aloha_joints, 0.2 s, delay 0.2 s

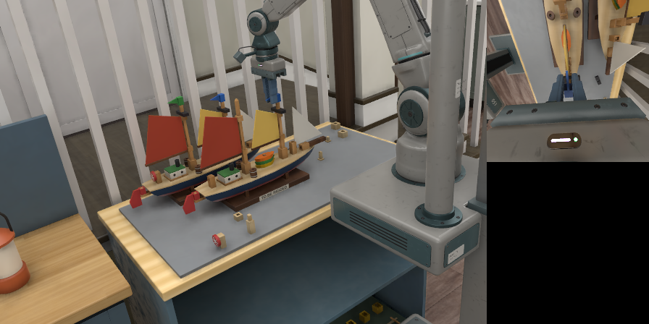R joints 5 21 22 104 -9 57 -69, 524 105 281, 0 0 -100, 100 -1 0, 14. Torso joints 569. Base. Camera -566 868 703, 78 -46 -42, -55 -82 -13
[0.090, 0.358, 0.387, 1.815, -0.161, 0.995, -1.196, 0.13, 0.569, 0.000, 0.000, 0.000]

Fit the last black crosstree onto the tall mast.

[0.095, 0.343, 0.392, 1.797, -0.151, 1.026, -1.205, 0.13, 0.569, 0.000, 0.000, 0.000]
